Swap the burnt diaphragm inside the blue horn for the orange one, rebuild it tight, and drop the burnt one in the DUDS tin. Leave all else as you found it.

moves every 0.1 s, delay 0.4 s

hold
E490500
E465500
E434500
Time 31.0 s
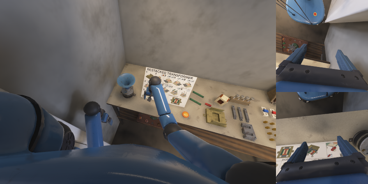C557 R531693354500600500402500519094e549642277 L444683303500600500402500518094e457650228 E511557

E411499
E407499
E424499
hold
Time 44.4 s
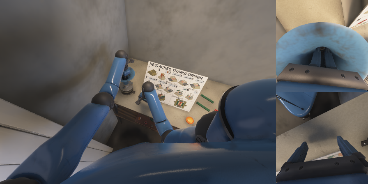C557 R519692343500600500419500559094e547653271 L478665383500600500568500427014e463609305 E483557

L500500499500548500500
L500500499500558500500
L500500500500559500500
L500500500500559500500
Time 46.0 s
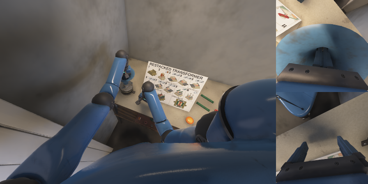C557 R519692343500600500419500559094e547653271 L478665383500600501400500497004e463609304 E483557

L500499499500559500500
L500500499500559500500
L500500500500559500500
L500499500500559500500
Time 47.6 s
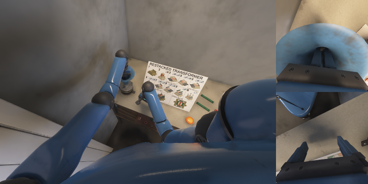C557 R519692343500600500419500559094e547653271 L478665383500600500600500503012e463608305 E483557

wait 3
L500500500500475500500
L500500500500450500500
L500500500500441500500
L500500500500441500500
L500500500500441500500
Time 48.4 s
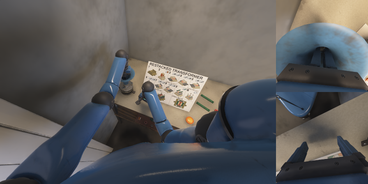C557 R519692343500600500419500559094e547653271 L478665383500600500600500508014e463608305 E483557

L500500500500441500500
L500500500500440500500
L500500500500440501500
L500500500500441501500
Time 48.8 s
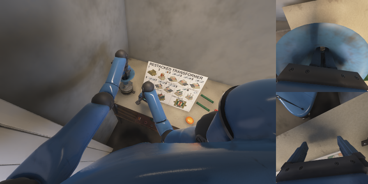C557 R519692343500600500419500559094e547653271 L478664383500600500557500582014e463609305 E483557

L499500500500441500500
L499500500500441500500
L500500499499441501500
L500500499499441500500
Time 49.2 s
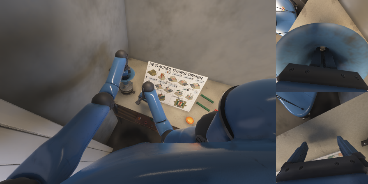C557 R519692343500600500419500559094e547653271 L478664383500600500471500596014e463609304 E483557

L500500499500441500500
L500500499499441500500
L500500499499440500500
L500500499499440500500
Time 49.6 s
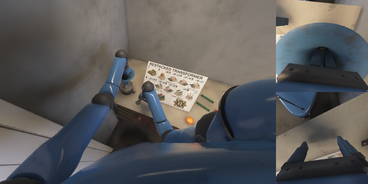C557 R519692343500600500419500559094e547653271 L478664383500600501407500538014e463609304 E483557

L501500499499441500500
L501500499499441500500
L501500499499441500500
L501500499500441500500
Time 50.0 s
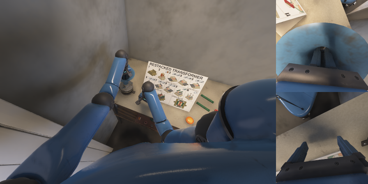C557 R519692343500600500419500559094e547653271 L478664383500600501413500450014e463609304 E483557

L501500499500441500500
L501500500499441499500
L501500500500441500493
L501500500500441500500
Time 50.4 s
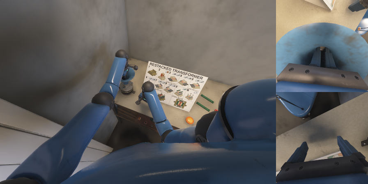C557 R519692343500600500419500559094e547653271 L478664383499600500484500401014e463609305 E483557

L501500500500445499500
L501500500500465500500
L500500500500492500500
L500499501500523500500
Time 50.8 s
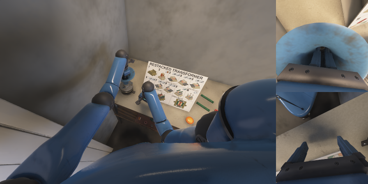C557 R519692343500600500419500559094e547653271 L478664383499600500567500426014e463609305 E483557

L499499500500547500500
L500499500500557500500
L500500499500559500500
L500500500500559499500
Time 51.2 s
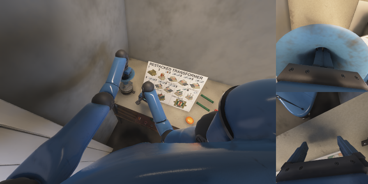C557 R519692343500600500419500559094e547653271 L478664383500600500589500454004e463609304 E483557

L500500500500559500500
L500499500500559500500
L500499500500559500500
L500499500500559500500
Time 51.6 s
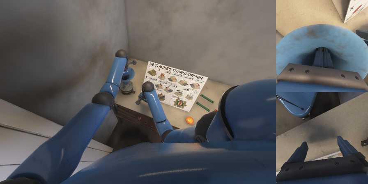C557 R519692343500600500419500559094e547653271 L478664383500600500524500403004e463609305 E483557

L500500500500560500500
L500500500500560500500
L500500500500559500500
L500500499500559500500
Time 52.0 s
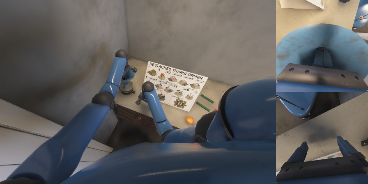C557 R519692343500600500419500559094e547653271 L478664383500600500439500420004e463609305 E483557

L500499499500559500500
L500499500500559500500
L500500500500559500500
L500500500500559500500
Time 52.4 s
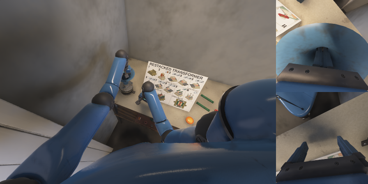C557 R519692343500600500419500559094e547653271 L478664383500600501400500509004e463609304 E483557

L500500500500559500500
L500499500500559500500
L500499500500559500500
L500499499500559500500
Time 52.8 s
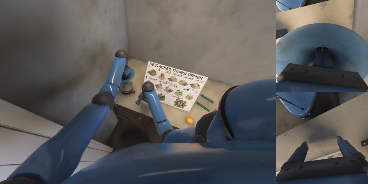C557 R519692343500600500419500559094e547653271 L478664383500600501436500576004e463609304 E483557

L500500499500559500500
L500500500500559500500
L500500500500559500500
L500500500500560500500
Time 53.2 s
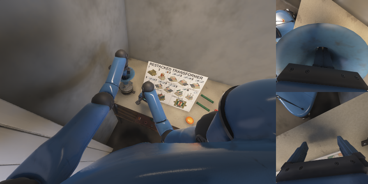C557 R519692343500600500419500559094e547653271 L478664383500600500530500595004e463609305 E483557

L500500499500556500526
L500499500500536500500
L500500500500515500500
hold
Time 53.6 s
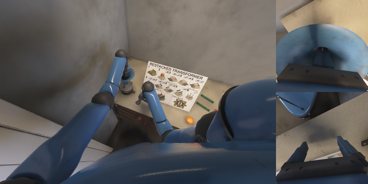C557 R519692343500600500419500559094e547653271 L478664383500600500588500547004e463609305 E483557

hold
hold
hold
hold
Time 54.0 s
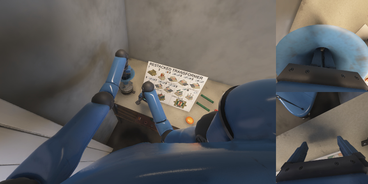C557 R519692343500600500419500559094e547653271 L478664383500600500600500503012e463608305 E483557

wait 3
L500500499500475500500
L500500499500450500500
L501500499500441500500
L501500499500441500500
L501500499500441500500
L501500499500441500500
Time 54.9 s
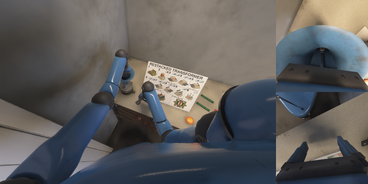C557 R519692343500600500419500559094e547653271 L478664383500600500598500518014e463608305 E483557

L501500499500441500500
L501500500500441500500
L502500500500441500500
L502500500500441500500
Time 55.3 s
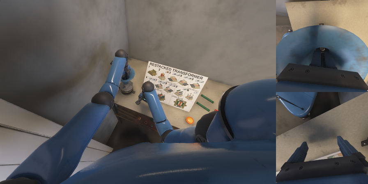C557 R519692343500600500419500559094e547653271 L478664383500600500548500588014e463609305 E483557

L501500501500441500500
L501500501500441500500
L501500501500441500500
L501500501500440500500
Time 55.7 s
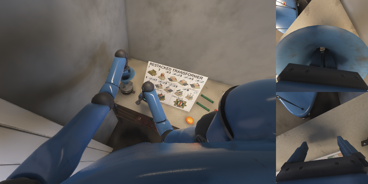C557 R519692343500600500419500559094e547653271 L478664383500600500461500592014e463609305 E483557

L501500501500440500500
L500500501499441500500
L500500501499441500500
L500500501500441500500
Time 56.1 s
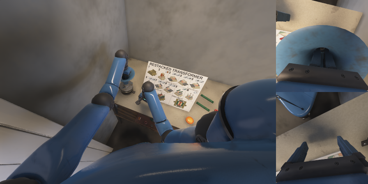C557 R519692343500600500419500559094e547653271 L478664383500600501404500527014e463610305 E483557

L500500501500441500500
L500500501499441500500
L499500501499441500500
L499500500500441500500
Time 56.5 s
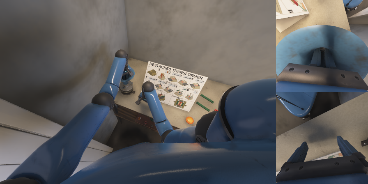C557 R519692343500600500419500559094e547653271 L478664383500600500419500441014e463609305 E483557

L499500500500441500500
L499500500499440500493
L499500499500440500500
L499500499500445500500
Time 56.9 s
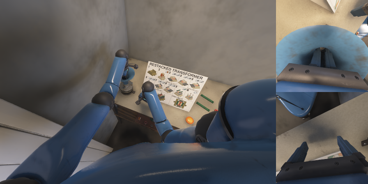C557 R519692343500600500419500559094e547653271 L478664383500600500507500400014e463609305 E483557

L499500499499466500500
L500499500500492500500
L501499500500522500500
L501500500500545500500
